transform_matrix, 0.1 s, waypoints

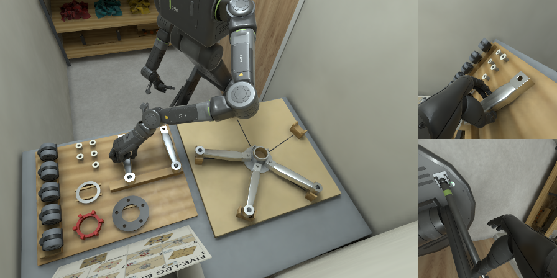R -42 -211 488, -65 53 -54, 3 -69 -72, 96, tips 15 -12 123, 21 106 124, 4 106 125, -12 107 122, -28 104 102. L 555 183 862, 21 10 -97, -86 50 -13, 37, tips 15 -21 125, 24 -73 126, 6 -73 125, -10 -40 66, -22 -39 60. Base. Camera 774 668 1776, -47 -29 -84, -66 75 11
right matrix: 0.758 0.033 -0.652 -0.042 0.489 -0.689 0.534 -0.211 -0.431 -0.724 -0.539 0.488; gripper: 0.096; thumb: 0.015 -0.012 0.123; index: 0.021 0.106 0.124; middle: 0.004 0.106 0.125; ring: -0.012 0.107 0.122; little: -0.028 0.104 0.102
left matrix: -0.473 -0.855 0.211 0.555 -0.860 0.500 0.101 0.183 -0.192 -0.133 -0.972 0.862; gripper: 0.037; thumb: 0.015 -0.021 0.125; index: 0.024 -0.073 0.126; middle: 0.006 -0.073 0.125; ring: -0.010 -0.040 0.066; little: -0.022 -0.039 0.060
base: 0.000 0.000 0.000

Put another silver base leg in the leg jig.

right matrix: 0.758 0.033 -0.652 -0.042 0.490 -0.689 0.534 -0.211 -0.431 -0.724 -0.538 0.488; ring: -0.013 0.107 0.122
left matrix: -0.477 -0.853 0.209 0.555 -0.857 0.505 0.101 0.183 -0.192 -0.131 -0.973 0.862; gripper: 0.014; thumb: 0.017 -0.044 0.119; index: 0.022 -0.060 0.123; middle: 0.006 -0.062 0.122; ring: -0.010 -0.040 0.063; little: -0.021 -0.039 0.057
